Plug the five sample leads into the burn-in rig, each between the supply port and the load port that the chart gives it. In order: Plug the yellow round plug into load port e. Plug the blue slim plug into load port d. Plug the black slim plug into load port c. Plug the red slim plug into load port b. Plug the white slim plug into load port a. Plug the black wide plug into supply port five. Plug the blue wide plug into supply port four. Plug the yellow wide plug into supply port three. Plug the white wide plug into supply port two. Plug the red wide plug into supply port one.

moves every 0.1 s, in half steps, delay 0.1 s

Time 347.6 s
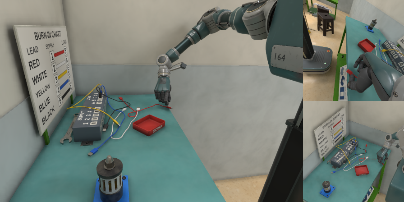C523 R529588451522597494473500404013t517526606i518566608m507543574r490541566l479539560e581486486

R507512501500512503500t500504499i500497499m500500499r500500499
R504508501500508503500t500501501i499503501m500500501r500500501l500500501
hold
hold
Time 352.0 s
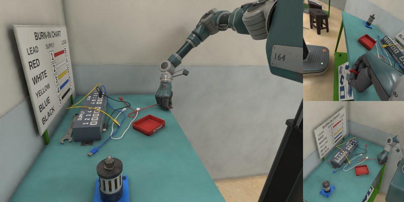C523 R530595450520598492465500406000t518533607i519551607m507544569r490540561l479539555e579488486

Rm500500497r500501498
Rt499503498
Ri500497499m500501498r499501498l500501499
Rt500504497i501496498m500501498
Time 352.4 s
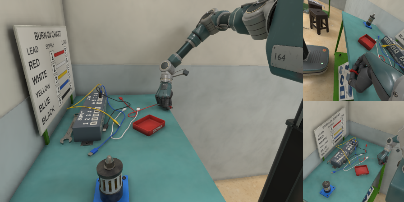C523 R530595450520598492465500406000t518533607i519551607m507544566r491541559l479540553e579488486

Rt500505497i501495498m500501498l500501498
Rt499505496i501494497r500501499
R501496498502498501500t499506496
R506494499m500500499r500501499
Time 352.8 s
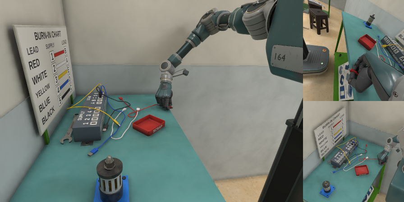C523 R530595450520598493465500406000t519534606i519551607m507545563r490542557l478541551e579488486

R508494499502494504500i501493496r500501499
R513496500504488508500t499503497i501496497
R516500503504482514500t499500498i500498499
R519500505506478518500m500500501
